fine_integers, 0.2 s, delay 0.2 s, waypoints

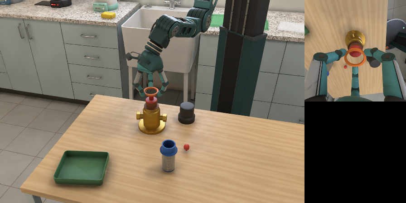R 606 181 1032, 0 0 -100, -100 7 0, 52, tips 0 -35 152, 29 17 152, -30 17 152. Base. Camera 1135 948 1603, -48 -68 -55, -81 58 -1
60568,18077,103180,21426,-22949,-62,5214,0,-3451,15229,2941,1698,15197,-2999,1732,15212,0,0,0

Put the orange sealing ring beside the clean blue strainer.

59382,20320,103597,21421,-22945,-66,3770,0,-2663,15040,2062,1147,14918,-2075,1154,14924,-1,0,4
